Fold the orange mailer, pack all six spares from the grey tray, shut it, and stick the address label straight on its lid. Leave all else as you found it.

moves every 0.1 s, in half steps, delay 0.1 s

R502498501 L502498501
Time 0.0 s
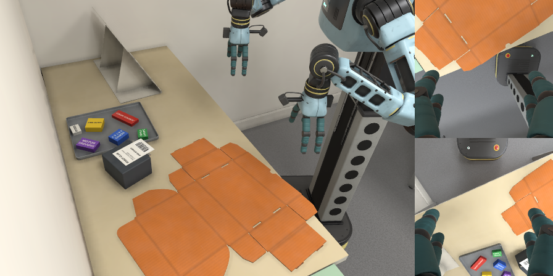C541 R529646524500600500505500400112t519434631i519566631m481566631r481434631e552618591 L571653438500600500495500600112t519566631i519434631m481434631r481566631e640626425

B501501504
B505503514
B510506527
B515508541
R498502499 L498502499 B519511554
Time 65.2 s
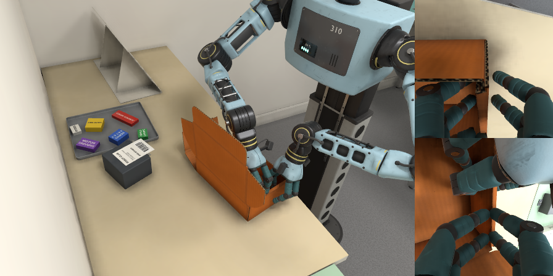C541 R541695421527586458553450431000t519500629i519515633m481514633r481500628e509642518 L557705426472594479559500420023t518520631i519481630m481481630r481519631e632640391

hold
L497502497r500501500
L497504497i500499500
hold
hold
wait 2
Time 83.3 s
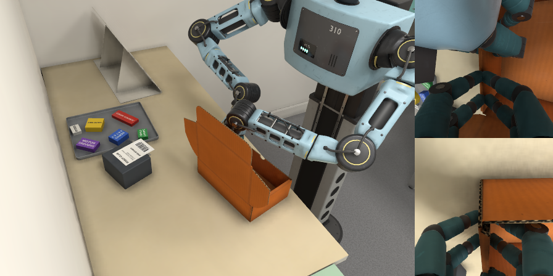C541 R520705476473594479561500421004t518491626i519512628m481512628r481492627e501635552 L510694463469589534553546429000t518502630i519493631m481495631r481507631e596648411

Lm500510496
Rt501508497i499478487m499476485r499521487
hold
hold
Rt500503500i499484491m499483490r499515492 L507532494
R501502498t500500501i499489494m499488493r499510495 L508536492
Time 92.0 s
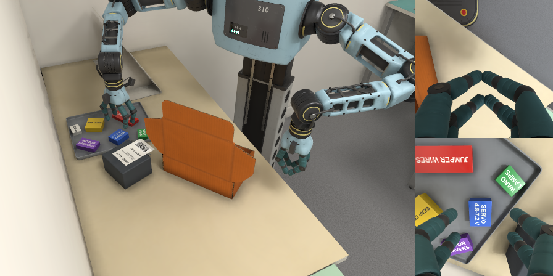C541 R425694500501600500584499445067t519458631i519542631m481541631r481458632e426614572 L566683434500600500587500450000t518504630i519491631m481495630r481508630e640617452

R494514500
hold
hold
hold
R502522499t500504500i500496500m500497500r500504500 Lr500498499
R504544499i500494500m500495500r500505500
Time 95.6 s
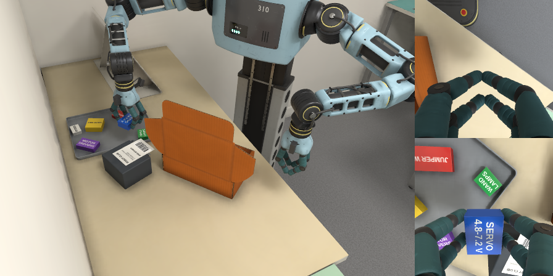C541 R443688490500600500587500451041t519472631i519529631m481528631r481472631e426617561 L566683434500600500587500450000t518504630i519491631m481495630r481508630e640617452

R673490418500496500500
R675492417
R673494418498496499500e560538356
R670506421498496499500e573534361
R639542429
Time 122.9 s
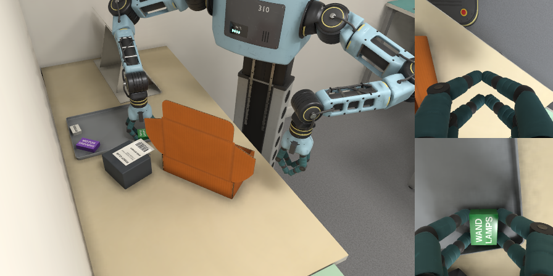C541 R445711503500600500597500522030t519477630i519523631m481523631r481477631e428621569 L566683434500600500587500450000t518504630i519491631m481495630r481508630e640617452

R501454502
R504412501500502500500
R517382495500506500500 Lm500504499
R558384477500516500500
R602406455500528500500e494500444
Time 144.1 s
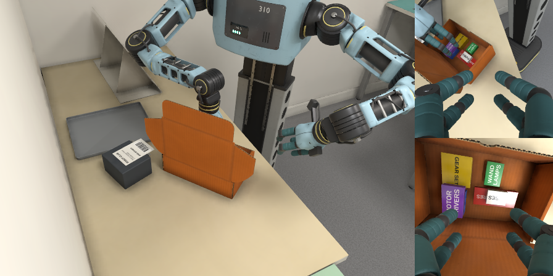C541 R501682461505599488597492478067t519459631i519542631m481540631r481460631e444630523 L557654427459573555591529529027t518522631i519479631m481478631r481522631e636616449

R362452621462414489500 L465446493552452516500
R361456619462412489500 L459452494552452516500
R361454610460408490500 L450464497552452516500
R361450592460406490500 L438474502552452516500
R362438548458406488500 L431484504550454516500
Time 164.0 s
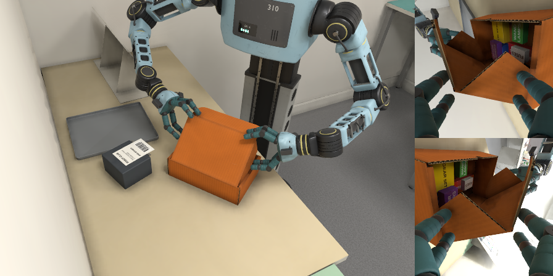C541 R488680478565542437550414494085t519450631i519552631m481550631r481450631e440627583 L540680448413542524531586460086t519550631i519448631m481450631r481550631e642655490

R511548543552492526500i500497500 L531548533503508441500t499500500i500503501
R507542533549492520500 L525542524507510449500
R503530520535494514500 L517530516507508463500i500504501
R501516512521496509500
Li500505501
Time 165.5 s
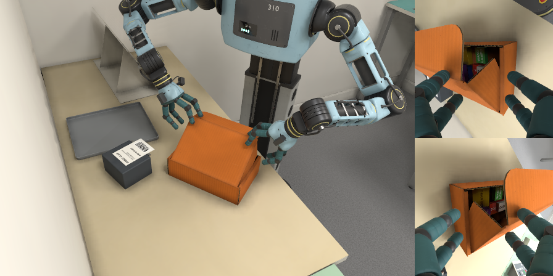C541 R485675481547584473576446464071t519463631i519550631m481538631r481462631e435623569 L543674445454585526568552449072t518537631i519449631m481462631r481537631e634647465

R519432470507428542500t500508499i500486500m500490499r500510499 L426466445462584497500t500492499i500514500m500511498r500487498
R533450477499416535500t500499500i500498500m500500499r500499500 L420486453463596508500t500501500i500506499m500499500r500502500
R543464481494408533500i500496499m500504500r500496500 L417496458462600512500t500501500i500502499m500501500r500502500
R547470482493408529500i500497500 L417500460463600516500t500505501i500504499m500494501r500508501
R547472482493406529500 L415504460463600516500
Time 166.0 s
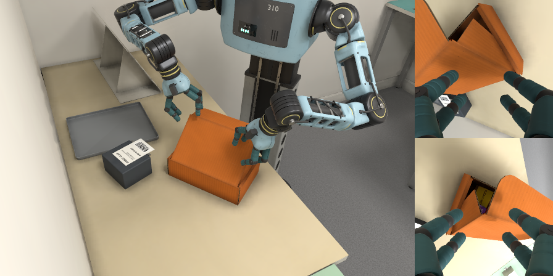C541 R490665477533594494594467510058t519464631i519539631m481535631r481465631e437622547 L528671435469591528523535409058t518534631i519460631m481467631r481532630e612643451

R547474482493408529500 L413508461463600516500i500504500
R547474482493408529500 L407522462465598515500
R549474483492408527500 L400542464465592515500
R553474482492408527500 L398572473472572513500
R558478479492412527500 L400598483480550509500
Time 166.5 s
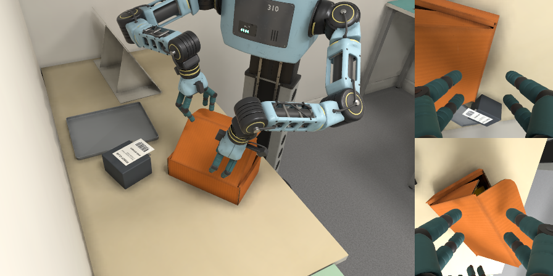C541 R498661473517598505578483560057t519464631i519537631m481536631r481464631e442620533 L512675428477594525466516408056t518536631i519464631m481464631r481536631e595637447

R569488470493430520500e556474415 L411614492
R581498462495452514500 L423614497
R579506461498474507500 L438602500
R570508465 L453584502
R546506478 L470556504
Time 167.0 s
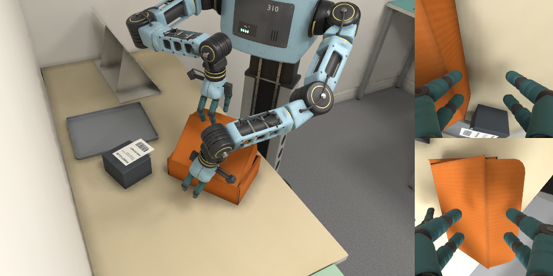C541 R510660467503600506550493586057t519464631i519537631m481536631r481464631e453616517 L496695426479595524450511414056t518536631i519464631m481464631r481536631e575635452

R526502489498500501500
hold
R504500501
L501502504
hold
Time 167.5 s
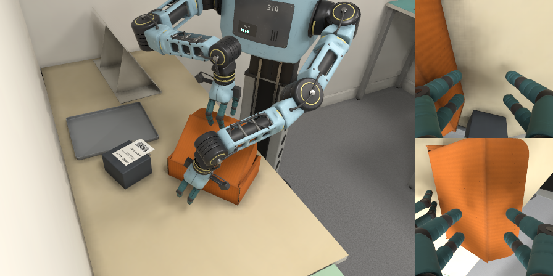C541 R515661464503600506550494586057t519464631i519537631m481536631r481464631e458616512 L493700426478595523451509414056t518536631i519464631m481464631r481536631e569634455

hold
hold
R506516515498498501500 L507498511
R510530524496498501500 L513498517500498500500
R514538531489498505500 L513498519
R516534529480498511500 L512498515
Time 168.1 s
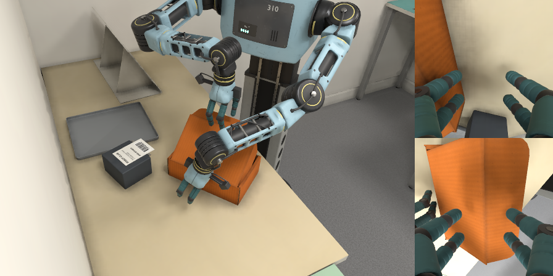C541 R516663466503600505549495587057t519464631i519537631m481536631r481464631e457617514 L494700427478595523451509413056t518536631i519464631m481464631r481536631e572636455

R512530524468500519500 L507498511
R511528518457500526500
R506526515448500530500
R507526511444500531500
R504530509445500529500 Li500498500
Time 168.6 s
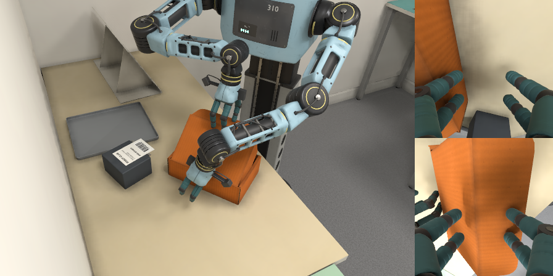C541 R517669469490598484548519586056t519464631i519536631m481536631r481464631e456618515 L495700428478595523451509413055t518536631i519465631m481464631r481536631e573637454

R504534507447500528500
R503540503453500525500 Li500497500
R502546501459498523500i500499499 Li500496500
R499550498467498517500i500498499
R499552496478498512500m500498500
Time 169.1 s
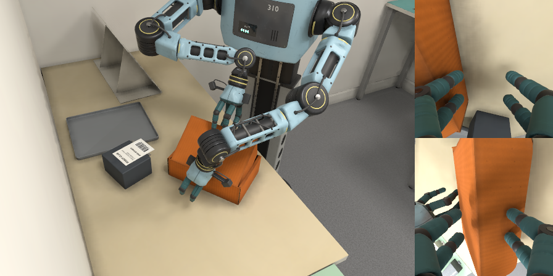C541 R517676469472583451541556572057t519464631i519537631m481537631r481464631e460621513 L495700428478595523451509413054t518536631i519466631m481464631r481536631e573637455

R497552495502500499500i500498500m500498501 Li500495500
R496548493524500488500
R496542491532500481500m500498501 Li500494500
R496534493532500481500
R497528495532500481500i500497500 Li500494500
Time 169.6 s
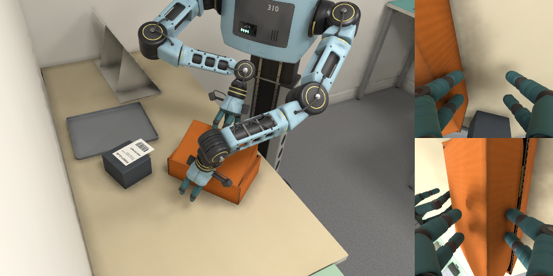C541 R517686468475586456542551575057t519464631i519537631m481537631r481464631e459624514 L495700428478595523451509413054t518536631i519466631m481464631r481536631e573637455

R497522497534500481500 Li500494500
R500518500540500477500i500497501m500497500 Li500494500
R501514502543500474500 Li500493500
R503514503545500474500m500496500
R503514505543500474500i500497500
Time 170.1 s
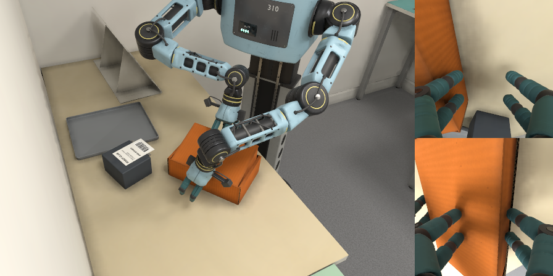C541 R517689468486596475546529584057t519464631i519536631m481537632r481464631e458624516 L495700428478595523451509413055t518536631i519465631m481464631r481536631e573637455

R503514505538500478500m500497500r500500501 Li500493500
R503512503534500479500
R502510501528500482500i500500499
R502510501523500486500i500501499m500499499
R502506501516500490500m500502499r500501500
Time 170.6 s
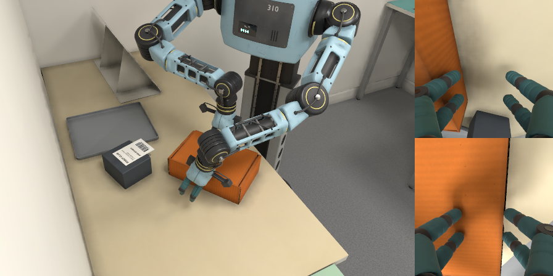C541 R517692469501600501549499587054t519464631i519534631m481534632r481463631e458626516 L495700428478595523451509413059t518536631i519462631m481464631r481536631e573637454

Ri500502500 Li500497500
Rm500502500 Li500498500
R501502502502500499500 Li500499500
Rr500502500
Li500500501
R499496502t500506500i500494500m500494500r500507500 L502494501t500495500i500504500m500505500r500495500
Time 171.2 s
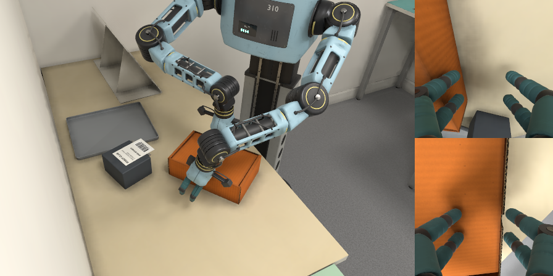C541 R517693469504600506549493587056t519464631i519536631m481536631r481463631e459627516 L495700428478595523451510413059t518536631i519461631m481464631r481536631e573637454

R485466500495502505500t500512500i500488500m500488500r500512500 L500470500i500505500
R467434498487506512500t500512500i500488500m500488500r500512500 L499438498498500501500t500495500m500505500r500495500
R425426507466514529500i500493500m500493500 L509404502495500497500t500495500i500505500m500505500r500495500
R386442521448522547500t500506499i500490498m500490498r500510498 L524386512492500492500t500495500i500505500m500505500r500495500
R358466535431528561500t500503500i500496500m500496500r500505500 L555396535483502484500t500495500i500505500m500505500r500495500
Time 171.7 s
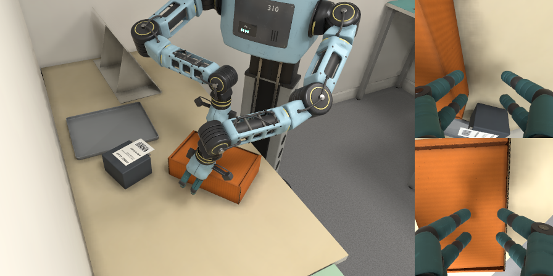C541 R511685469496600497552505585033t519476631i519525631m481524631r481475631e455623517 L495691428478595521452508413046t518529631i519467631m481470631r481530631e575636453

R345478540423530568500t500505499i500492498m500492498r500508498 L581416557477502477500t500494500i500505500m500506500r500495500
R342484535419532569500t500499501i500501501m500501501r500499501 L597440570474502472500t500494500i500505500m500506500r500495500
R344488528419532569500t500505499i500492498m500492498r500509498 L597454572474502472500t500494500i500505500m500506500r500495500
R349500533422532566500t500499501i500502501m500503501r500498501 L586464562479502474500t500494500i500506500m500506500r500495500e547492484
R364514540429528560500 L569474550484502477500t500494500i500506500m500506500r500495500e539482482
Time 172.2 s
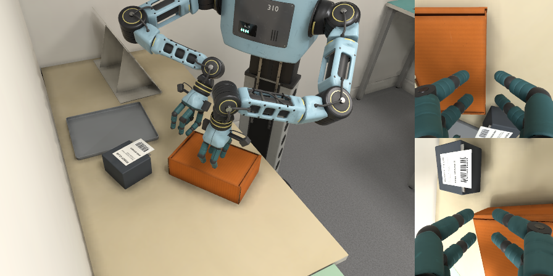C541 R477681475447571454549570552019t519481630i519517630m481516630r481484630e442618533 L512676439493600504452501412029t518519631i519475631m481479631r481522631e590637448

R400540538448520545500 L546482534490502484500t500494500i500506500m500506500r500495500e521478484
R441558528468510527500t500499500 Lt500494500i500506500m500506500r500495500
R475552515483504515500 L513496509t500494500i500506500m500506500r500495500
R491534506 Lt500494500i500506500m500506500r500495500
Lt500494500i500506500m500506500r500495500
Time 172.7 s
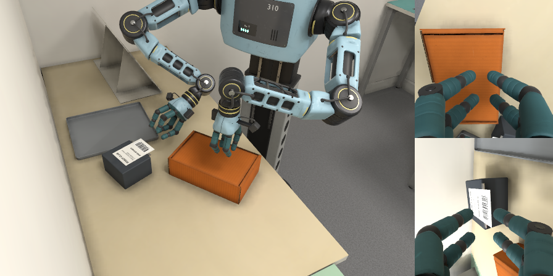C541 R464688479431548445537588529025t519479631i519520631m481521631r481479631e442623537 L517674443500600500451500413012t518511631i519483631m481487631r481516631e593634446

R501504502i500501500 Lt500494500i500506500m500506500r500495500
Li500506500m500506500r500495500
Li500506500m500505500r500495500
R499502502t500505500i500496500m500496500r500505500 Li500506500r500495500
R489514497 Li500506499r500495500
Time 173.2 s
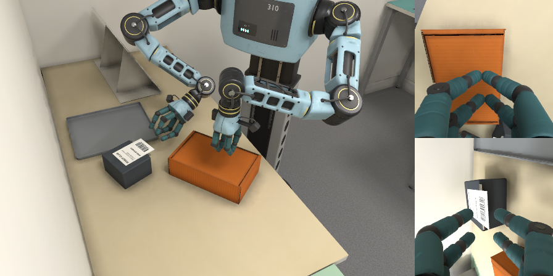C541 R463689479431547445537588529024t519480631i519520631m481520631r481480631e442625537 L518674443500600500451500413000t518505632i519491632m481494632r481509631e593634446

R475526492t500505500i500496500m500495500r500505500 Lt500497498i500505497m500506497r500496498
R464534480t500505500i500496500m500496500r500505500 Li500504497m500506497
R459536469t500505500i500496500m500496500r500505500e499496496 Li500504498r500496498
R460530465t500505500i500496500m500496500r500505500 Lt500496499i500506498m500506498r500495498
R464520466t500505500i500496500m500496500r500505500 Lt500496499m500506498
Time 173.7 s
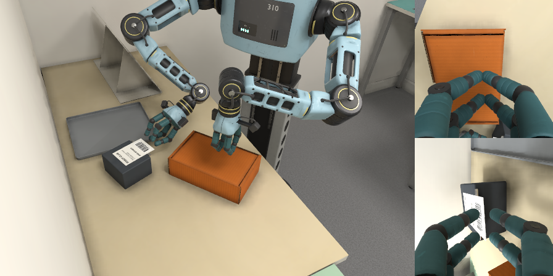C541 R457695475430546445536589529010t519488631i519514631m481514631r481488631e442625537 L518674443500600500451500413000t518504631i519492631m481495631r481508631e592634446

R473510474t500505500i500496500m500496500r500505500
R480502480t500505500i500496500m500496500r500505500 Lm500506497
Rt500505500i500496500m500496500r500505500
Rt500500499i500496500m500496500r500501500 Lt500497498i500505498m500505497r500496498
R497500497t500501500i500499500m500499500r500501500
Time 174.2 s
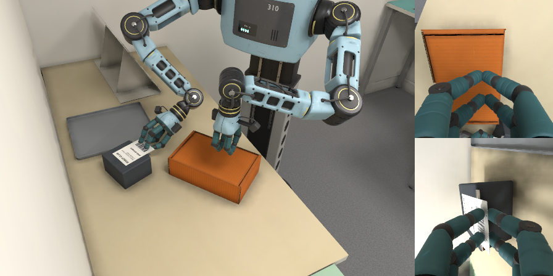C541 R453696472431547445537588529000t519494631i519510631m481510631r481494631e442624536 L518674443500600500451500413000t518504631i519492631m481496631r481508631e592634446

Rt500506497i500491496m500491496r500509496 Lr500495498
R498500499t500512495i500483491m500483491r500518491
Rt500516492i500477487m500477487r500523487
Lt500498499r500496498
Rr500520487
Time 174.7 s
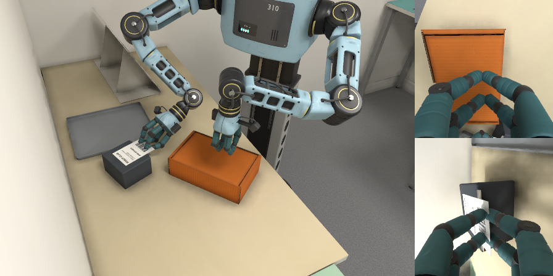C541 R453696471430546445536589529000t519496630i519508631m481508631r481496630e442624536 L518674443500600500451500413000t518504631i519492631m481495631r481508631e592634446

Rt500513493r500520488
Lm500504498
Li500504498
R501496502
R503488503
R505474505
R508458508
R511436512 L502498501
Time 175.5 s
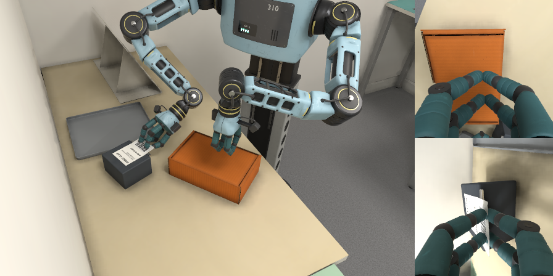C541 R453694471430546445537589529000t519496630i519507630m481508630r481496630e441623537 L518674443500600500451500413000t518505631i519492631m481495631r481508631e592634446

R516414512500498500500
R525400508500496500500e482452509
R543396499501494502500 Lr500497498
R580420491501488502500 Lm500504498
R616452484501482504500
